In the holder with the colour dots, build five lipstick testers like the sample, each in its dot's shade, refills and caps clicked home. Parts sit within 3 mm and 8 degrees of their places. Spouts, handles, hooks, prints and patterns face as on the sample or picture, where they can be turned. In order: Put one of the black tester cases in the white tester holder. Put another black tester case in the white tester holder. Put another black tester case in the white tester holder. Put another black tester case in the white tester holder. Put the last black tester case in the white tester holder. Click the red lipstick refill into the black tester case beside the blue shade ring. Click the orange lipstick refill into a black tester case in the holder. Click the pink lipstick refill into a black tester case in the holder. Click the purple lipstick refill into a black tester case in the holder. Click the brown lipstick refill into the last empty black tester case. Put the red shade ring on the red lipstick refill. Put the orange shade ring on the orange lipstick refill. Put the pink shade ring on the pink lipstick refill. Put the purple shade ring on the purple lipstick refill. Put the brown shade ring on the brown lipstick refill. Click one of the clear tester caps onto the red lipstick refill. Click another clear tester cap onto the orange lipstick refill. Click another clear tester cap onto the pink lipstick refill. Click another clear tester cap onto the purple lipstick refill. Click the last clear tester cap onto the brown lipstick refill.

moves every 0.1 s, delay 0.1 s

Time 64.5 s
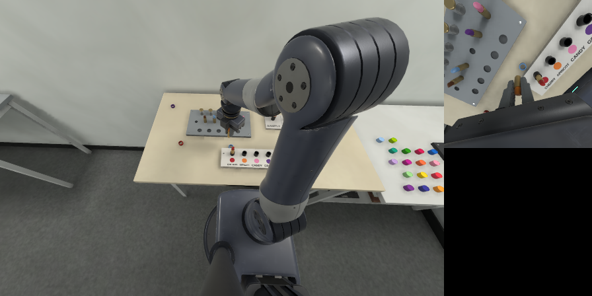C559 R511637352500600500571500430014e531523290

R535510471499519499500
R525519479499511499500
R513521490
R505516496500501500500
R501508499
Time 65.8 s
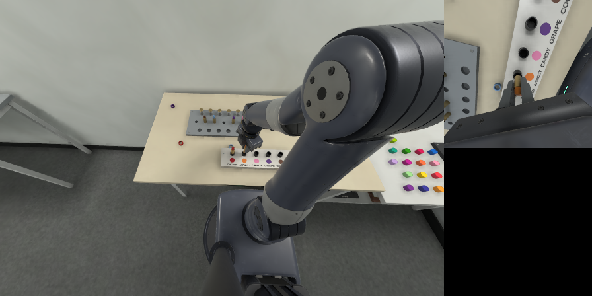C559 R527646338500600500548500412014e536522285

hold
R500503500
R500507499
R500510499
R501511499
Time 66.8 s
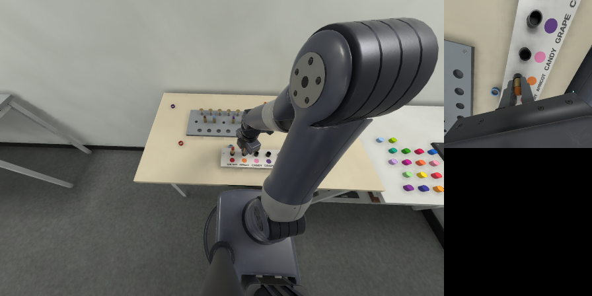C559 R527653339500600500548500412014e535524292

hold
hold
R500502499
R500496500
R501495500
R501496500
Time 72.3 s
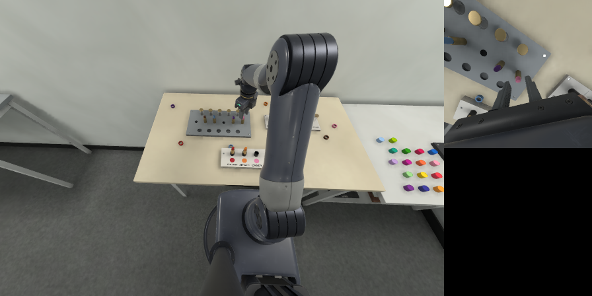C559 R529646389500600500569500573032e535538320

R500524499
R500515499
R500507499
hold
hold
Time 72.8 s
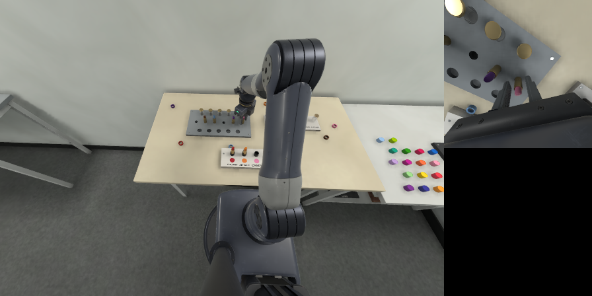C559 R529657389500600500569500572032e534542325

R501499499500500500468
hold
hold
hold
hold
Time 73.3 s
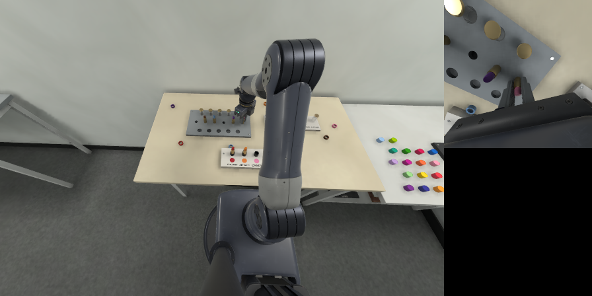C559 R529657389500600500569500572015e534542325

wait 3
R500493499
R500485499
R501475496
R503469491500502500500
R505473485500513500500
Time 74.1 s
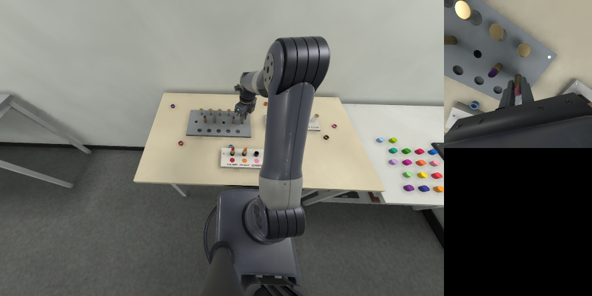C559 R529649388500600500569500572014e535537319

R505482480500525500500
R506490478500532500500
R507495476500536500500
R507498475500537500500
R506499475499537500500
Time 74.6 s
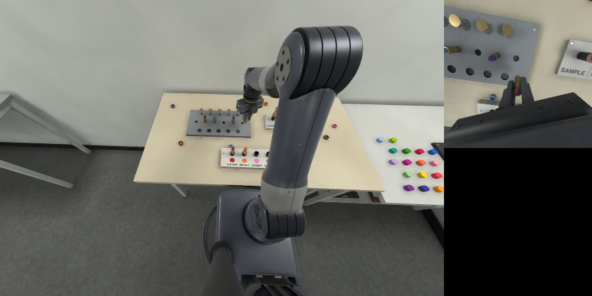C559 R532642377500600500596500527014e536531309

R506500475499538500500
R507500475500538500500
R507500475500537500500
R506500475500537500500
R506500475500537500500
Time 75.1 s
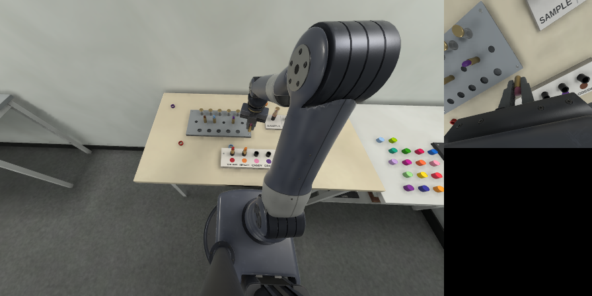C559 R535642363500600500590500457014e538526299

R507500475500537500500
R507500476500537500500
R506500476500538500500
R506500475500538500500
R506501475500537500500
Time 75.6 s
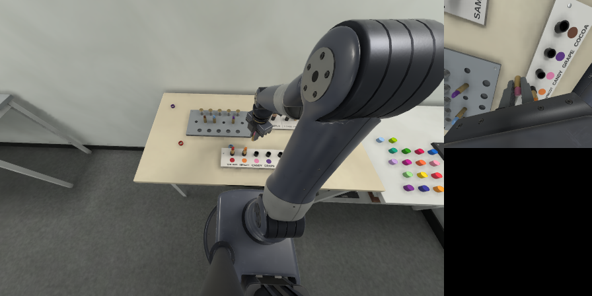C559 R538643350500600500540500409014e539523290

R507502475500536500500
R507504477500532500500
R505506483500518500500
R503507488500506500500
R501505494
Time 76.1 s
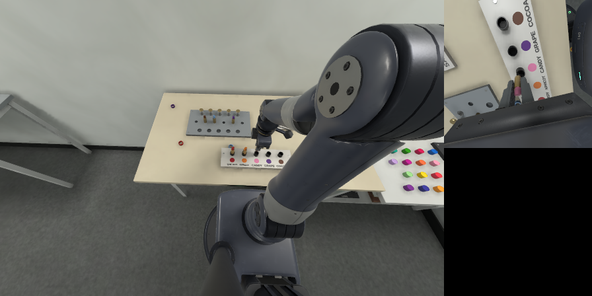C559 R541645339500600500490500400014e540521284

hold
hold
hold
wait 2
R501500501
hold
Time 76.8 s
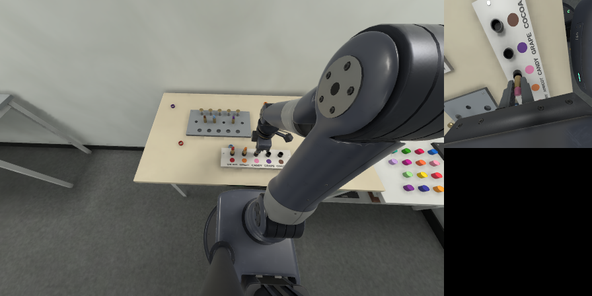C559 R541646338500600500490500400014e540521284

hold
hold
R500504500
R500508500
R501510499
R501510499
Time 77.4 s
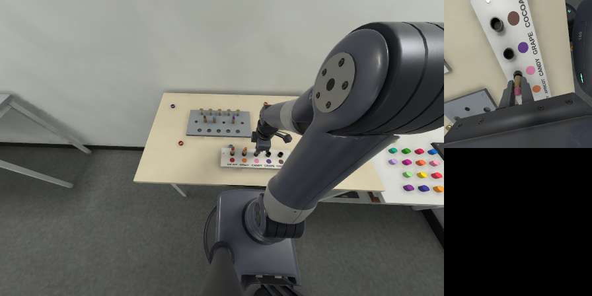C559 R542649338500600500490500400014e540522287

R500510500
R500510500
R500510499
R501510499
R500510499
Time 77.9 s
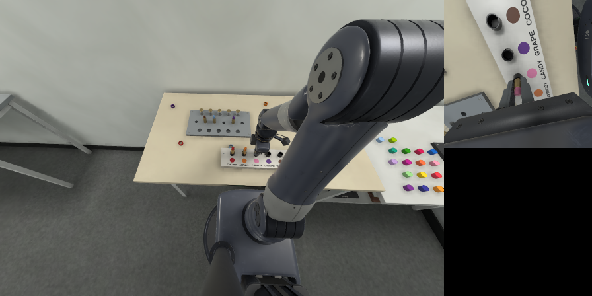C559 R542653338500600500490500400014e540523292

hold
hold
R500503499
R500496499
R500495499
R500496500
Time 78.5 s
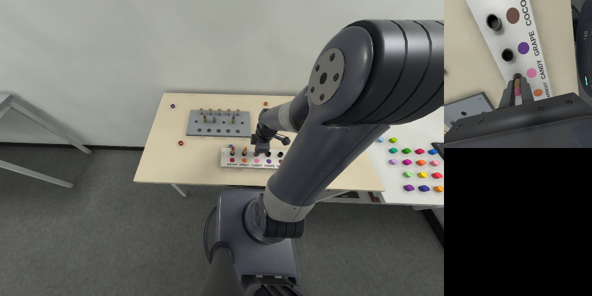C559 R542651338500600500490500400014e540523290

hold
hold
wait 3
R500502500
R500505500
hold
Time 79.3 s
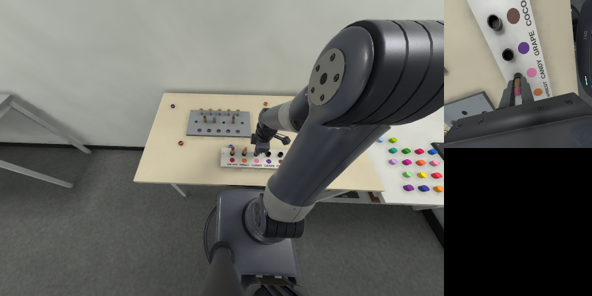C559 R542652338500600500490500400014e540523291

R500501499500500501518
hold
hold
hold
R501500500
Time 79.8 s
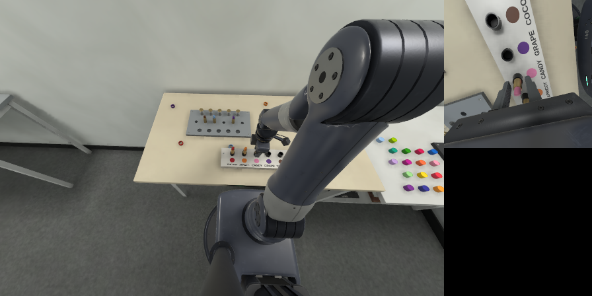C559 R542652338499600500490500400032e540523291

hold
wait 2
R500493500
R500484500
R500470500
R500460502
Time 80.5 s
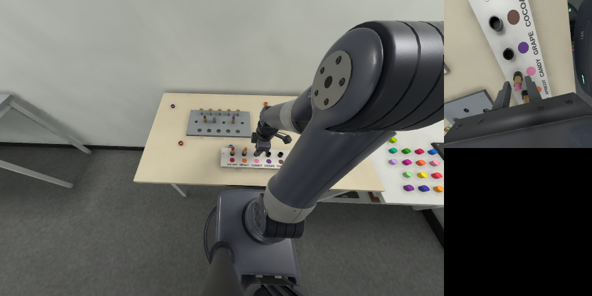C559 R541645338499600500490500400032e540521284

R495460510
R490469521
R483486536
R477500547
R473508553
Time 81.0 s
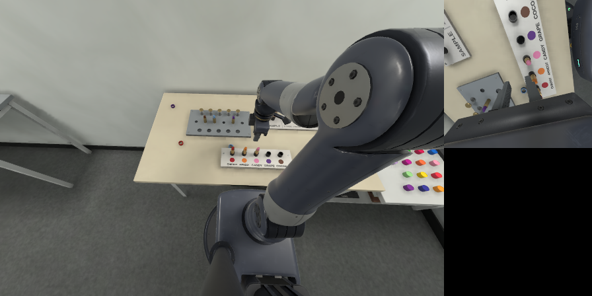C559 R534633353500600500490500400032e538522286

R473510554
R474511553
R474511553
R476511548
R480512540
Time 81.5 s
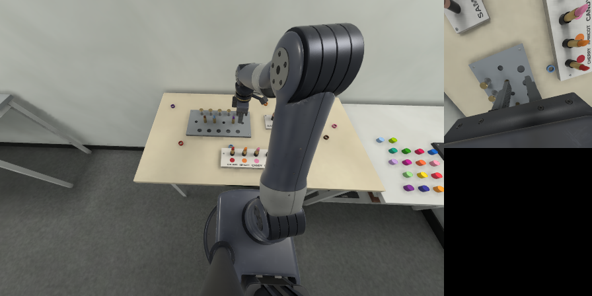C559 R520639381500600499490499400032e532533312

R487512527
R493510514
R498505505501500500500
hold
hold
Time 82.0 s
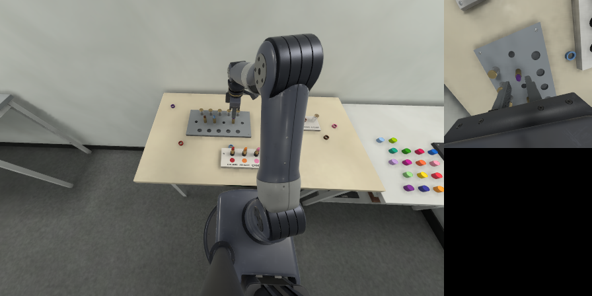C559 R516643389500600500490500400032e529538319

hold
hold
hold
R501499498
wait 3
R501506499
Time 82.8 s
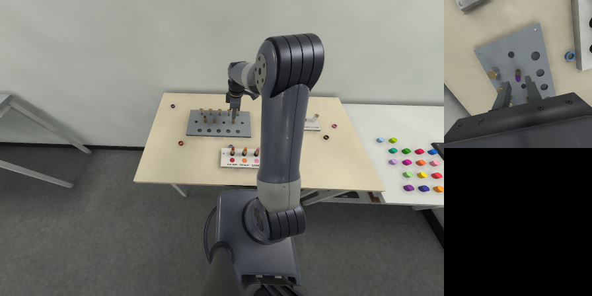C559 R516643389500600500490500400032e529538319

R501514499
R500523499
R500529499
R501524499
R501516499
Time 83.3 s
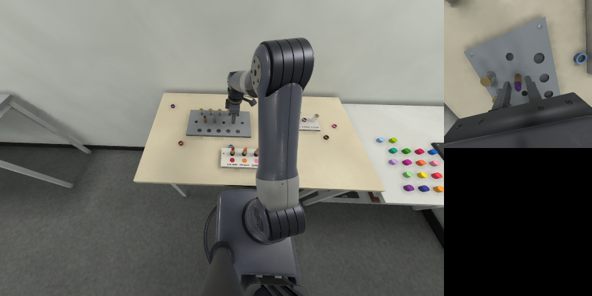C559 R516655389500600500490500400032e528542324

R501507499
hold
hold
R500499499500500500468
hold
hold
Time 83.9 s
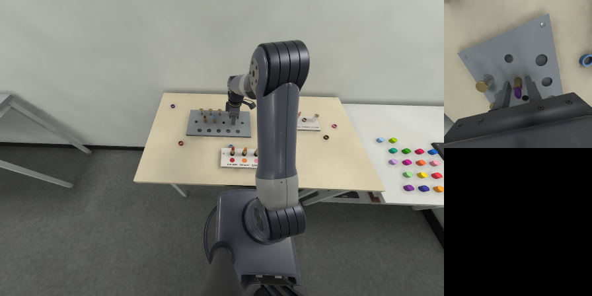C559 R516657389500600500490500400024e528543325

hold
hold
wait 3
R501492500
R501484499
R504474496
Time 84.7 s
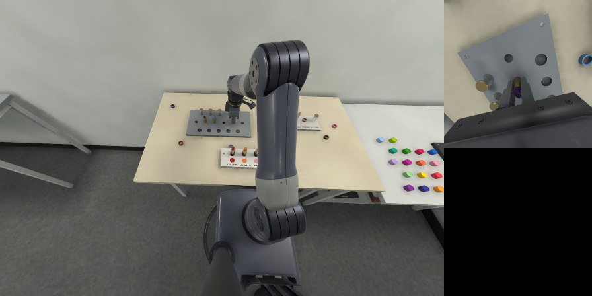C559 R516655389500600500490500400014e528542324

R507468491500498500500
R511473485500486500500
R515482479500472500500
R518491476499465500500
R520496475499462500500
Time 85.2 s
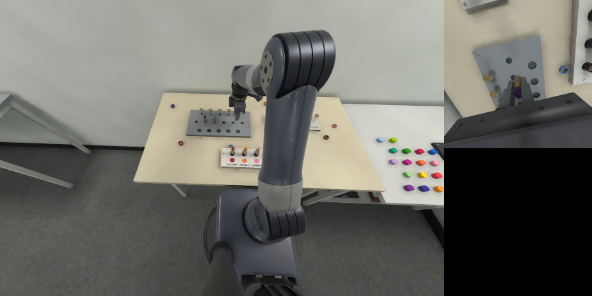C559 R521642382500600500519500402014e532533313

R520500474500461500500
R520500474500462500500
R520500474500462500500
R520500475500461499500
R520500475500461499500
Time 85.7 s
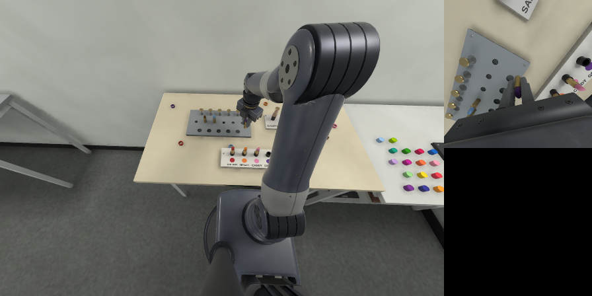C559 R532642368499600500579501439014e537528303

R520500474500462500500
R520500474500461500500
R519500475500461500500
R519500475499462500500
R520500474499462499500
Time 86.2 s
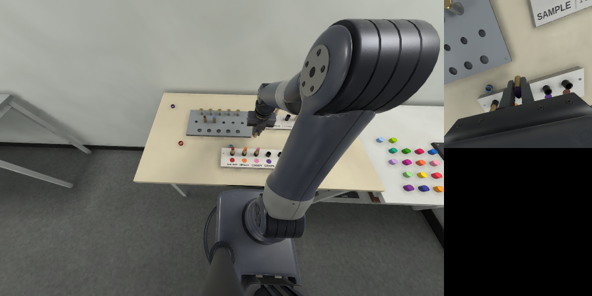C559 R543642355499600500600501508014e541524293

R520500475500462499500
R519501475500461500500
R519502475500463500500
R518504477500467500500
R514506483500480499500
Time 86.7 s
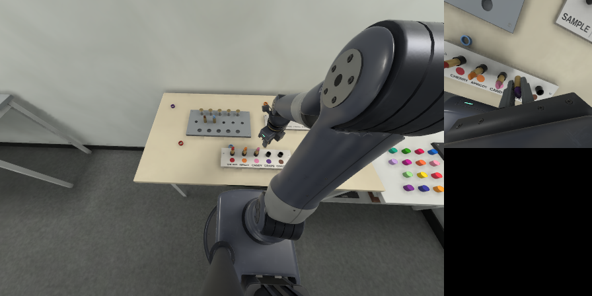C559 R553643341499600500571501571014e543522285

R509507489500493499500
R504505495
R501502498
hold
hold
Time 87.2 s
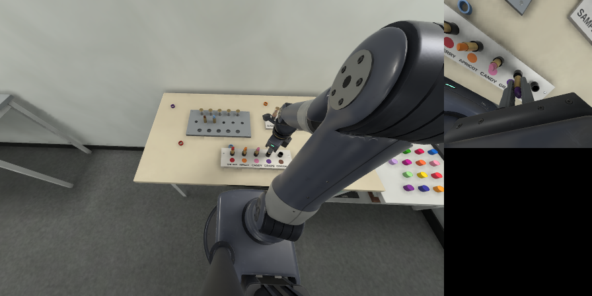C559 R556646337500600500562500578014e544522285

hold
hold
R500500501
hold
hold
R500500500
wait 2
R500504500
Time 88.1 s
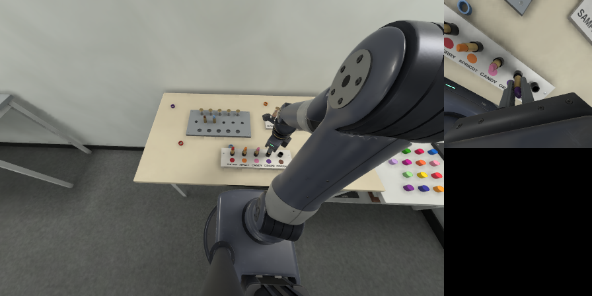C559 R556646337500600500562500578014e544522285

R500508500
R500510499
R500510499
R501510499
R501510500
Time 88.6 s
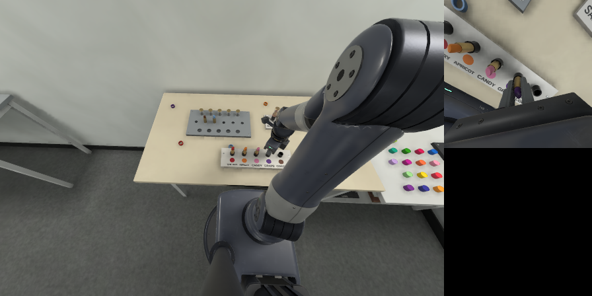C559 R556651337500600500562500578014e545523289

R500510500
R500510500
R500511500
hold
hold
R500503500
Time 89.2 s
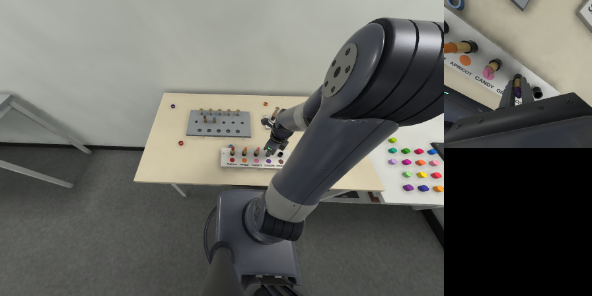C559 R556653338500600500562500578014e546524292

R500496500
R500495500
hold
hold
hold
hold
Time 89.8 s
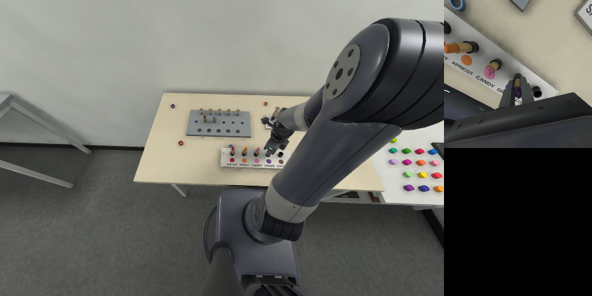C559 R556651337500600500562500578014e545523290

hold
hold
R500502500
R500505500
hold
R500501500500500500518
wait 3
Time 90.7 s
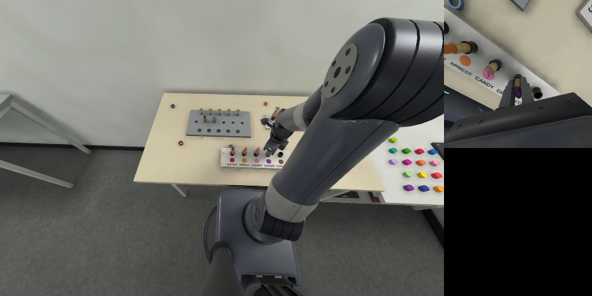C559 R556652337500600500562500578014e545524291

hold
hold
hold
hold
R501499499
hold
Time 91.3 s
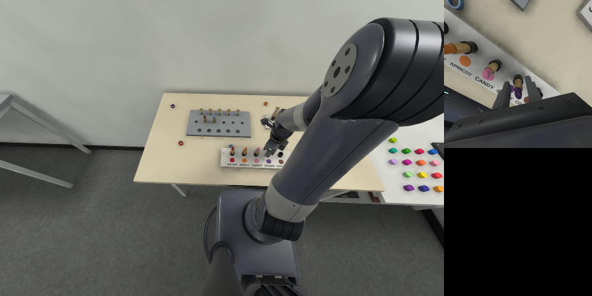C559 R556653337500600500562500578032e545524291

hold
R500500500
hold
R500499500
R500493500
R500485500
R501472499
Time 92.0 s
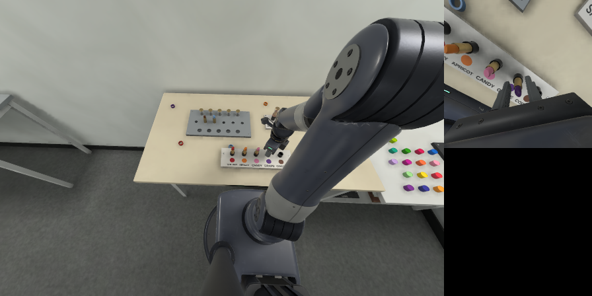C559 R556649337500600500562500578032e545523288

R499460500
R492457505500502501500
R483464512500505501500
R470479521500511500500
R459494528499518500500
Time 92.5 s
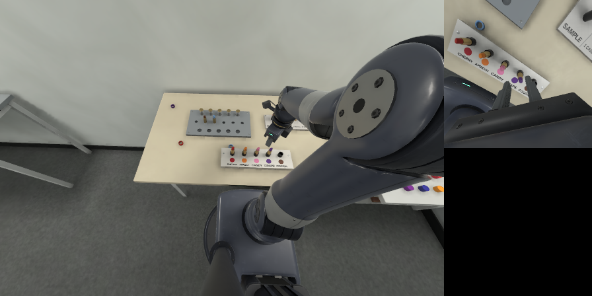C559 R548631343500600500569500573032e541520276

R453503532499522500500
R451507534500523501500
R449508534501523501500
R450508534501523501500
R450508534500523501500
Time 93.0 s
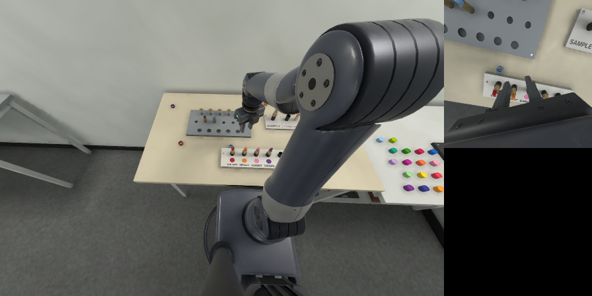C559 R522633361500600500592500538032e534524294

R451508534500523501500
R450508534500523500500
R450508533501523500500
R450508534501523501500
R452507533501522501500
